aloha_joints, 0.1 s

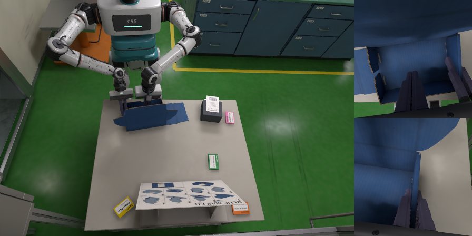R joints 96 25 -126 114 32 -65 112, 535 -102 823, 68 2 -73, 4 -100 0, 9. L joints 102 11 -108 71 -71 76 -122, 532 26 910, 0 -7 -100, 4 -100 7, 0. Torso joints 333. Base. Camera 1166 -17 1885, -48 17 -86, 19 98 9
[1.788, 0.189, -1.891, 1.238, -1.236, 1.322, -2.126, 0.00, 1.677, 0.441, -2.198, 1.985, 0.561, -1.136, 1.950, 0.07, 0.333, 0.000, 0.000, 0.000]

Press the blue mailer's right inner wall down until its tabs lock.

[1.818, 0.332, -1.923, 1.360, -1.264, 1.339, -2.151, 0.04, 1.673, 0.436, -2.201, 1.979, 0.566, -1.135, 1.947, 0.19, 0.334, 0.000, 0.000, 0.000]
